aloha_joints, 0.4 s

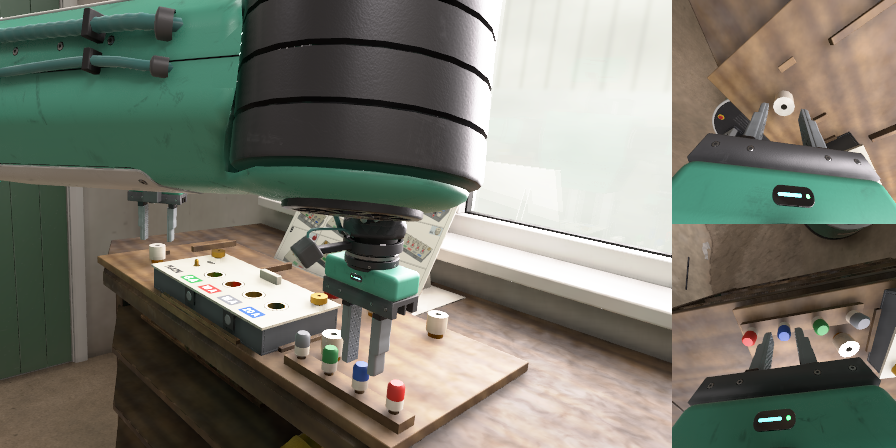R joints 111 73 -123 117 -91 76 42, 482 -404 857, 1 0 -100, 0 100 0, 32. L joints 98 51 -108 113 -89 78 -74, 529 246 860, -1 0 -100, 71 -70 -1, 45. Torso joints 558. Base. Camera 40 -778 1145, 69 69 -21, 71 -70 8
[1.714, 0.898, -1.881, 1.967, -1.557, 1.356, -1.299, 0.41, 1.945, 1.276, -2.150, 2.040, -1.583, 1.324, 0.736, 0.29, 0.558, 0.000, 0.000, 0.000]

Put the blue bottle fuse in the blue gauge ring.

[1.727, 0.896, -1.897, 1.968, -1.551, 1.348, -1.299, 0.41, 1.883, 1.279, -2.116, 2.035, -1.609, 1.308, 0.738, 0.29, 0.557, 0.000, 0.000, 0.000]
